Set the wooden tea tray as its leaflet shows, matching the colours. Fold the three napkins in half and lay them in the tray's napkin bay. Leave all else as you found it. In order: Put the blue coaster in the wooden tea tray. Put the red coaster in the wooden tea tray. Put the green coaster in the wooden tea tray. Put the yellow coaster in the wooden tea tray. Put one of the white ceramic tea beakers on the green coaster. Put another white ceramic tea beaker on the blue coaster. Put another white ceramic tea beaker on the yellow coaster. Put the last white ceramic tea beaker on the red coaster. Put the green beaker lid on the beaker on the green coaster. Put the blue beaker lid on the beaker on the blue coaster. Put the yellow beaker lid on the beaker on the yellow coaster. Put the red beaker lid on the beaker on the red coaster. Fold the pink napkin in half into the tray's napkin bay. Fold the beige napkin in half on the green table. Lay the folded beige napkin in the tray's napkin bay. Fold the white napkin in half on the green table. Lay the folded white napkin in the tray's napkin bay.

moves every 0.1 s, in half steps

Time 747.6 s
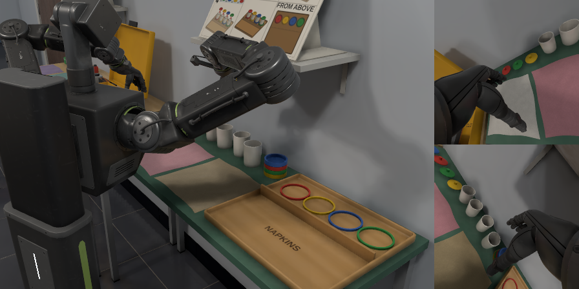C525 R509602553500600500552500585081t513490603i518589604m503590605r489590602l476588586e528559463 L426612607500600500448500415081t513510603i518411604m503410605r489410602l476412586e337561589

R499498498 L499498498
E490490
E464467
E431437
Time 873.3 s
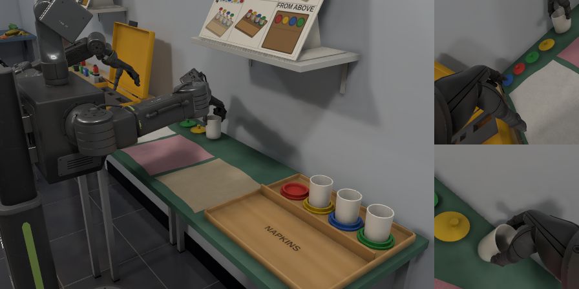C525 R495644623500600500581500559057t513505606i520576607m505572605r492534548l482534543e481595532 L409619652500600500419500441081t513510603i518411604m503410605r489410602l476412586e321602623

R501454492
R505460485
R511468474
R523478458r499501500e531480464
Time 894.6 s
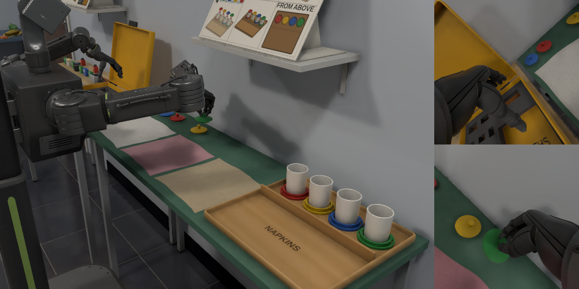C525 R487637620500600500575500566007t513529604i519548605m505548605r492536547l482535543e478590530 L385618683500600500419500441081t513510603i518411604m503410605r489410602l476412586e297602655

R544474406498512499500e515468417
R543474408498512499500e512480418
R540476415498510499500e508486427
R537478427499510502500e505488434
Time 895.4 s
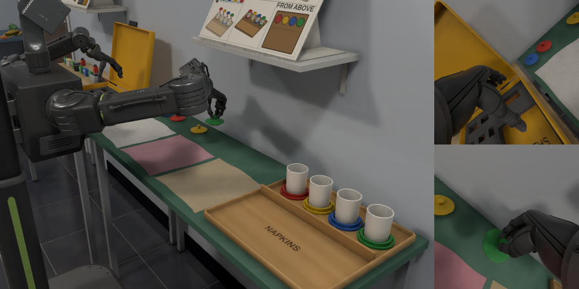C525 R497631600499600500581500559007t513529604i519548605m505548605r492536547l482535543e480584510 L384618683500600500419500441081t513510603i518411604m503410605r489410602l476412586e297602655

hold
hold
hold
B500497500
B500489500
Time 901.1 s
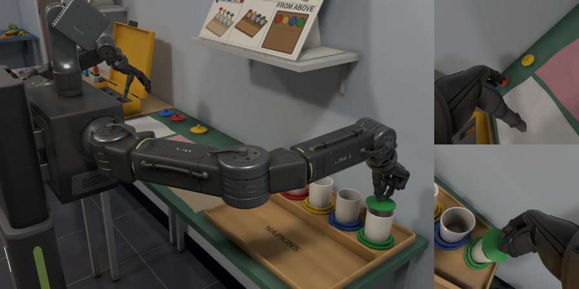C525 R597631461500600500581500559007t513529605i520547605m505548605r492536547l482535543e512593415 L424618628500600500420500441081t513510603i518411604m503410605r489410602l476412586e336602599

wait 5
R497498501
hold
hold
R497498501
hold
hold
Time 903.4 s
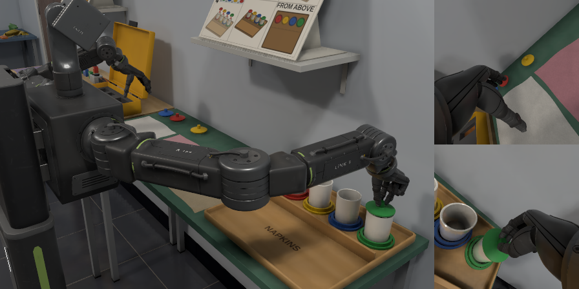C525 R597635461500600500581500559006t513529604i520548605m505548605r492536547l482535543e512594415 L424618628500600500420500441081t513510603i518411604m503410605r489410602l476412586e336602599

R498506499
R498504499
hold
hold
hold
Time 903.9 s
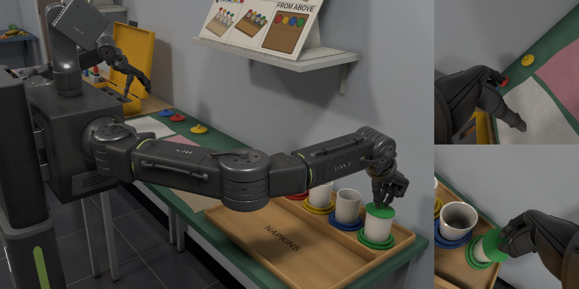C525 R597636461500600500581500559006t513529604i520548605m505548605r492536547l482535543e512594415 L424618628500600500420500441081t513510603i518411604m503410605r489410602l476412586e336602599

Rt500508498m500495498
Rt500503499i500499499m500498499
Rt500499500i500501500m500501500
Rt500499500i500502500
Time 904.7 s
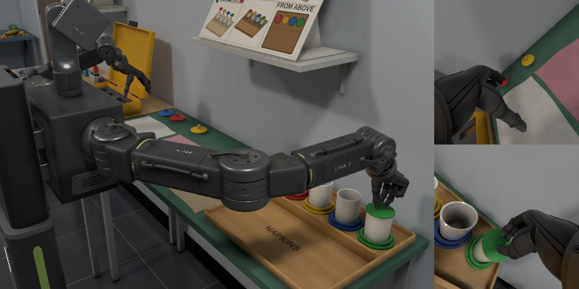C525 R597636461500600500581500559014t513525604i521552605m505552605r492536547l482535543e512594415 L424618628500600500420500441081t513510603i518411604m503410605r489410602l476412586e336602599

Ri500511501m500511500r500498505
Rr500499504l501499505
Ri499503500
Rr500500502
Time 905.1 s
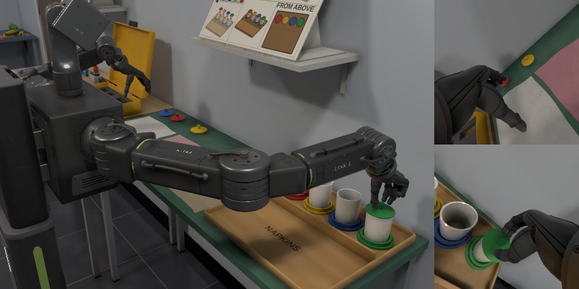C525 R597636461500600500581500559035t513516604i520563606m505563605r492534552l482533549e512594415 L424618628500600500420500441081t513510603i518411604m503410605r489410602l476412586e336602599

hold
Rr500500502l500500501
hold
Rr500500502
Rl500500501
hold
Rr500500501
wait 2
R498488499
R498478499
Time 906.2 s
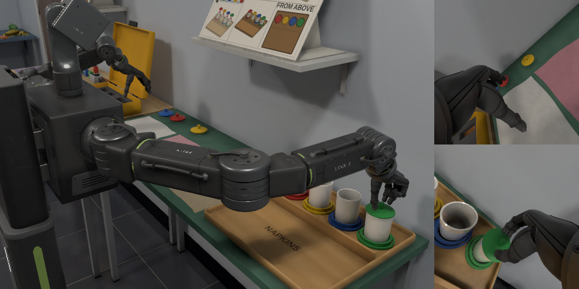C525 R597635461500600500581500559035t513515604i520563606m505563605r492534555l482533550e512594415 L424618628500600500420500441081t513510603i518411604m503410605r489410602l476412586e336602599

R496470500
R494466504
R484472517
R474480532e497488497
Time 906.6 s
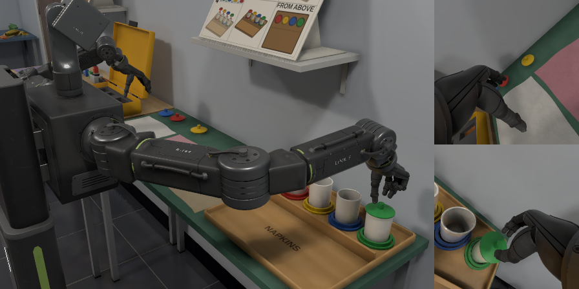C525 R596631462500600500581500559035t513515604i520563606m505563605r492534555l482533550e512593415 L424618628500600500420500441081t513510603i518411604m503410605r489410602l476412586e336602599

R462490551e496490494
R450496567e494492493
R440498580
R434500589
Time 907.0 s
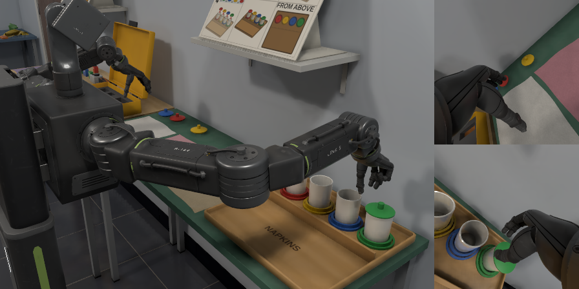C525 R591630470500600500581500558035t513515604i520563606m505563605r492534555l482533550e511592414 L424618628500600500420500441081t513510603i518411604m503410605r489410602l476412586e336602599

R432500592
R431500594
R428500595
R428500595
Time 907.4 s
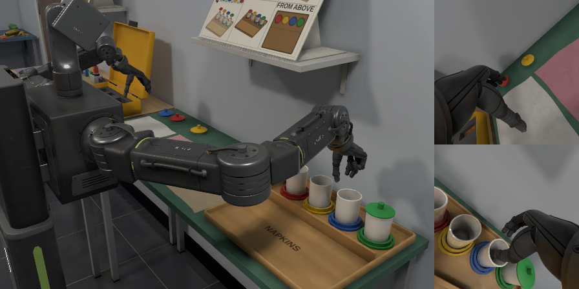C525 R579630487500600500581500558035t513515604i520563606m505563605r492534555l482533550e512592415 L423618628500600500420500441081t513510603i518411604m503410605r489410602l476412586e336602599

R429500593e514488528
R428500595e517484536
R429500593
R429502593
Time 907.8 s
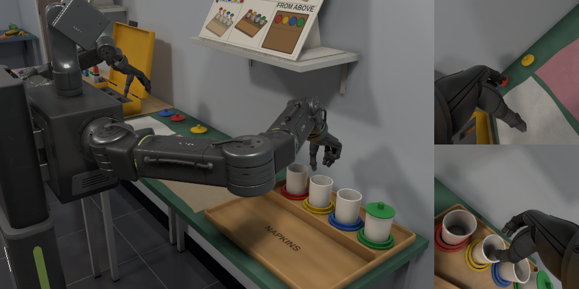C525 R568630502500600500581500558035t513515604i520563606m505563605r492534555l482533550e514590421 L423618628500600500420500441081t513510603i518411604m503410605r489410602l476412586e336602599

R431502594
R431500594
R430500596
R429500593e519486570
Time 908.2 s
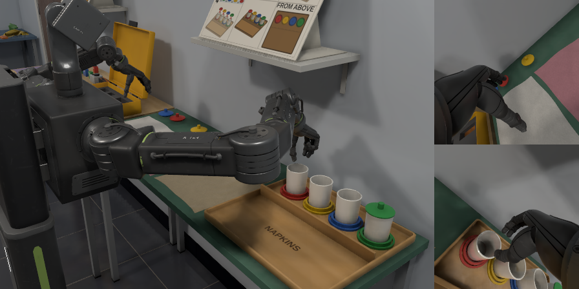C525 R557631517500600500581500558035t513515604i520563606m505563605r492534555l482533550e518588430 L423618628500600500420500441081t513510603i518411604m503410605r489410602l476412586e336602599

R430500591e516482575
R434500587
R441502577
R451500565
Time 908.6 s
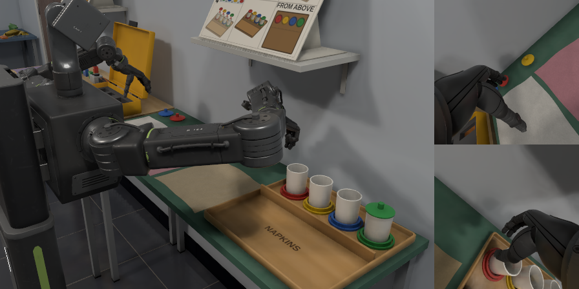C525 R546631532500600500581500558035t513515604i520563606m505563605r492534555l482533550e520586442 L423618628500600500420500441081t513510603i518411604m503410605r489410602l476412586e336602599

R463500549
R471500535
R482500520
hold
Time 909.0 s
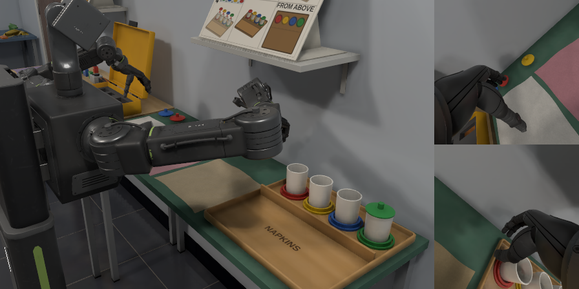C525 R541631539500600500581500559035t513515604i520563606m505563605r492534555l482533550e521585448 L423618628500600500420500441081t513510603i518411604m503410605r489410602l476412586e336602599

hold
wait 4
R502498496
hold
hold
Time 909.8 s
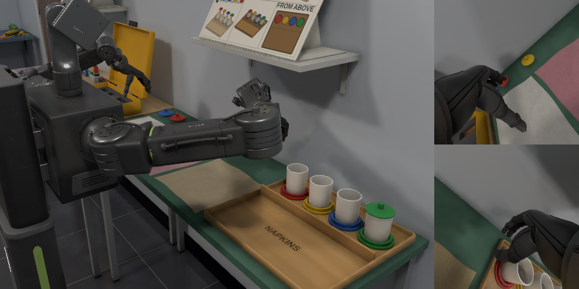C525 R541631539500600500581500559035t513515604i520563606m505563605r492534555l482533550e521585449 L423618628500600500420500441081t513510603i518411604m503410605r489410602l476412586e336602599

hold
R499500497
B500505500
B500513500
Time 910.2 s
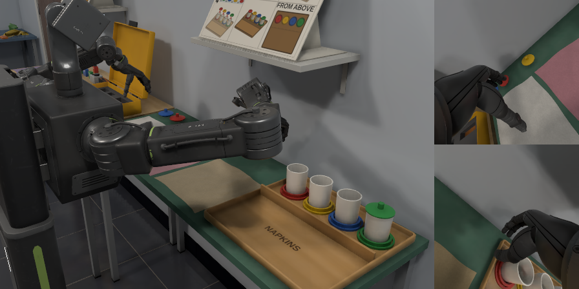C525 R541631539500600500581500559035t513515604i520563606m505563605r492534555l482533550e520585449 L423618629500600500420500441081t513510603i518411604m503410605r489410602l476412586e335602600

B500522500
B500531499
B500539499
B500546499
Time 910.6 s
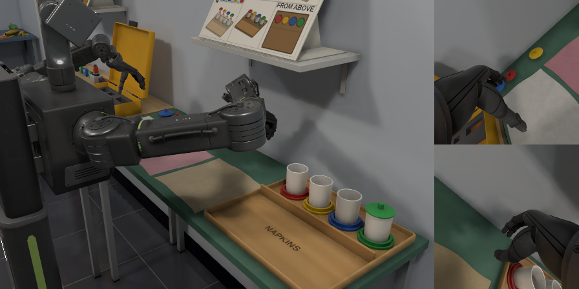C525 R532631551500600500581500558035t513515604i520563606m505563605r492534555l482533550e513585459 L415618641500600500419500441081t513510603i518411604m503410605r489410602l476412586e328602610

B500553500
B500558500
B500562499
B501565499
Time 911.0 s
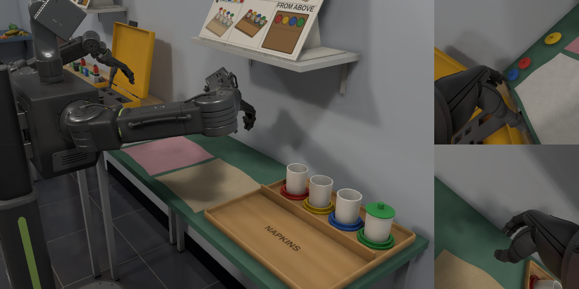C525 R517631571500600500581500558035t513515604i520563606m505563605r492534555l482533550e498585478 L400618661500600500419500441081t513510603i518411604m503410605r489410602l476412586e314602630

B501566499
B500566499
B500565499
B500563499
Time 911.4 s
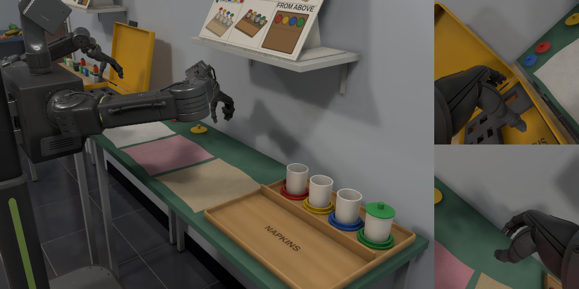C525 R503631592500600500581500558035t513515604i520563606m505563605r492534555l482533550e482585501 L385619682500600500419500441081t513510603i518411604m503410605r489410602l476412586e298602653

B500559500
B500554500
B500548499
B500541499
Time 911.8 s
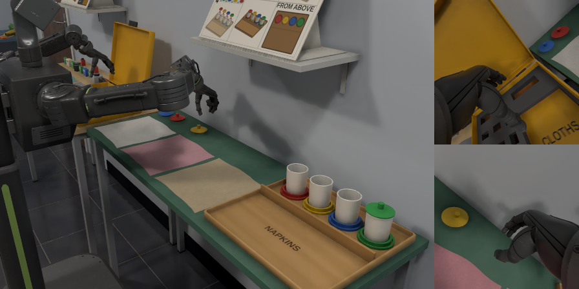C525 R489631611500600500582500558035t513515604i520563606m505563605r492534555l482533550e468586520 L372619701500600500419500441081t513510603i518411604m503410605r489410602l476412586e284602672

B500533500
B500524500
B500515500
hold
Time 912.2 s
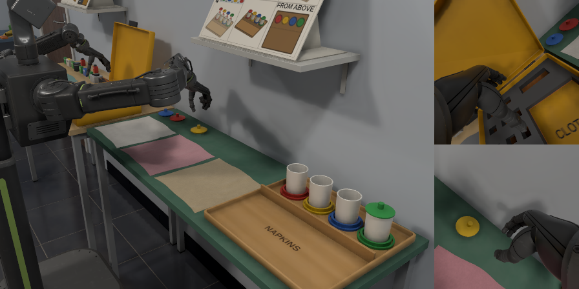C525 R482631620500600500582500558035t513515604i520563606m505563605r492534555l482533550e461586529 L365619710500600500419500441081t513510603i518411604m503410605r489410602l476412586e278602681

hold
hold
R492500508500498500500 B500500500
R487502520500496500500
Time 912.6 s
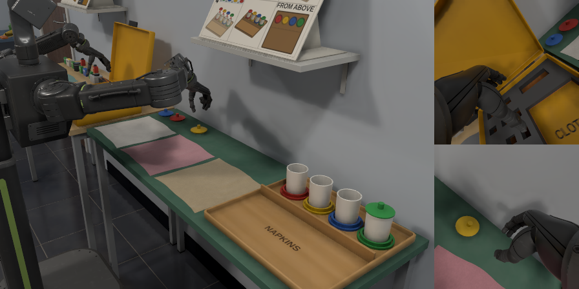C525 R482631620500600500581500558035t513515604i520563606m505563605r492534555l482533550e461585530 L365618710500600500419500441081t513510603i518411604m503410605r489410602l476412586e278602681

R478504536500492500500
R472508549500488500500
R461510564500484500500
R453512577500482500500
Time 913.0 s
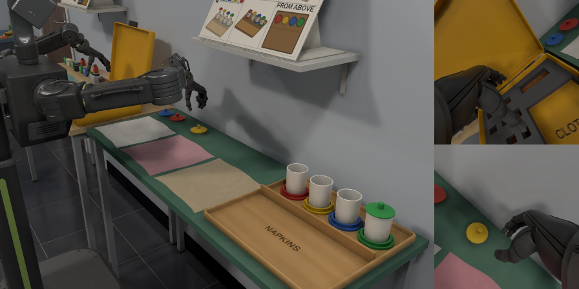C525 R478632627500600500578501563035t513515604i520563606m505563605r492534555l482533550e461586536 L365618710500600500419500441081t513510603i518411604m503410605r489410602l476412586e277602682

R445516589501480498500e494504583
R442516597503478499500e489502589
R440516600503478499500
R440516600502478501500
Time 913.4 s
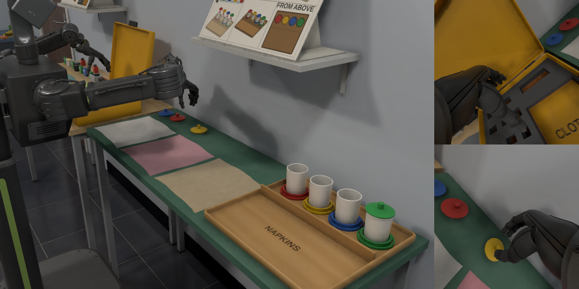C525 R468635644500600500569500572035t513515604i520563606m505563605r492534555l482533550e460587549 L365619710500600500419500441081t513510603i518411604m503410605r489410602l476412586e277602682

R439516602502476501500
R439518602502476501500
R439518602503476499500
R440518600501478498500e457516597
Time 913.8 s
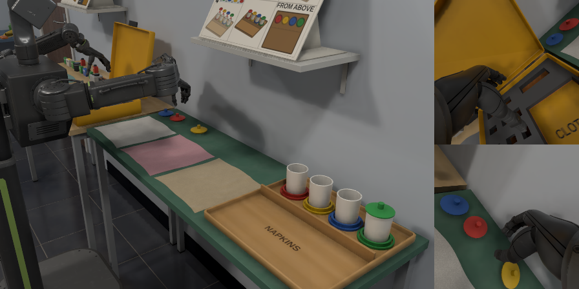C525 R460638659499600499561501580035t513515604i520563606m505563605r492534555l482533550e456589565 L365618710500600500419500441081t513510603i518411604m503410605r489410602l476412586e278602682

R440516600503478499500e452514595
R440516600503478499500
R444516593503478499500
R448516584503480499500
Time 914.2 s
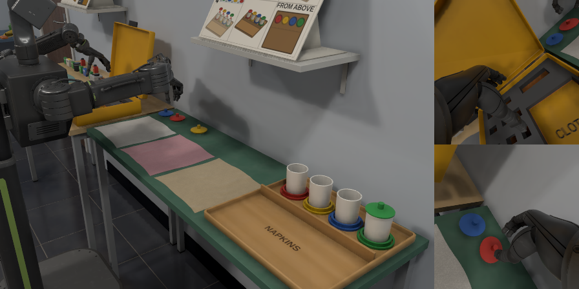C525 R450641677500600499549501587035t513515604i520563606m505563605r492534555l482533550e447592580 L365619710500600500419500441081t513510603i518411604m503410605r489410602l476412586e278602682

R457518568503484499500
R465524554e454536554
R470530544e456540544
R473534536e459536543
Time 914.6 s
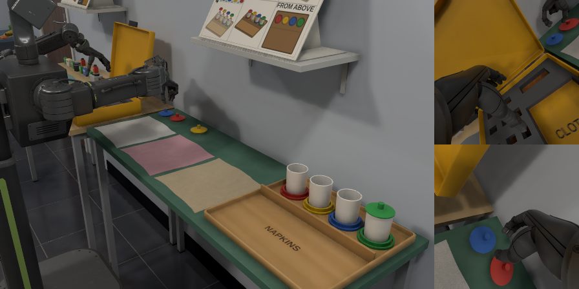C525 R444645687500600500544500590035t513515604i520563606m505563605r492534555l482533550e440597589 L365618710500600500419500441081t513510603i518411604m503410605r489410602l476412586e278602682

R479532528
R482528521
R488518512
hold
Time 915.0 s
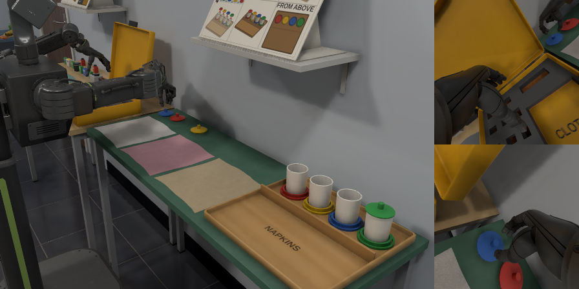C525 R441650690500600500544500590035t513515604i520563606m505563605r492534555l482533550e435600593 L365619710500600500419500441081t513510603i518411604m503410605r489410602l476412586e278602682

R498502499
hold
hold
R499506497
R498514499
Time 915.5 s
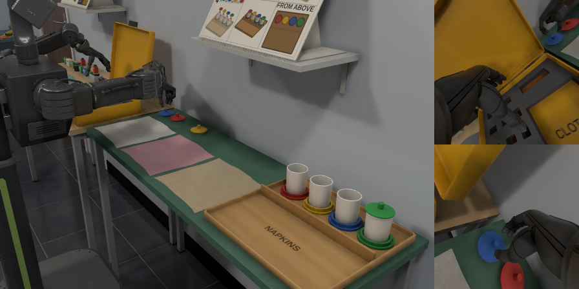C525 R441650690500600500544500590035t513515604i520563606m505563605r492534555l482533550e435601593 L365618710500600500419500441081t513510603i518411604m503410605r489410602l476412586e278602682

R498522499
R498524499
R498526499500498500500
R498524499
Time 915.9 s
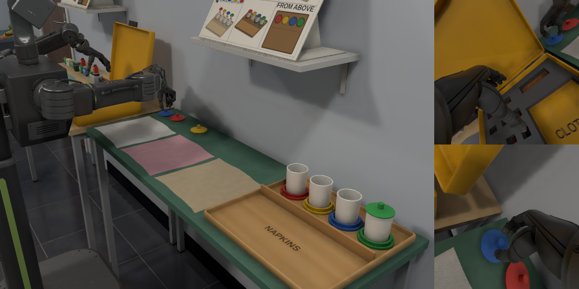C525 R441654691500600500544500590035t513515604i520563606m505563605r492534555l482533550e434603594 L365618710500600500419500441081t513510603i518411604m503410605r489410602l476412586e278602682

hold
R499508497500500500500
hold
hold
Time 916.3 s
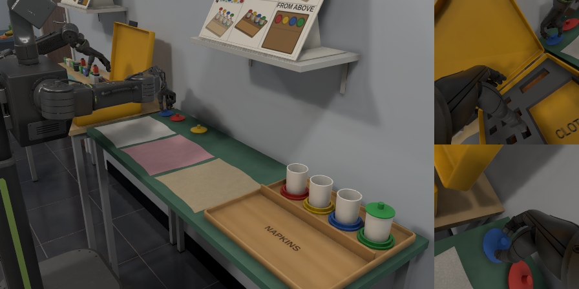C525 R441656691500600500543500590035t513515604i520563606m505563605r492534555l482533550e433604594 L365618710500600500419500441081t513510603i518411604m503410605r489410602l476412586e278602682

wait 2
Rt500505500i500494500m500495500
hold
Rt500505500i500494500m500495500
Rt500504500i500494500m500495500
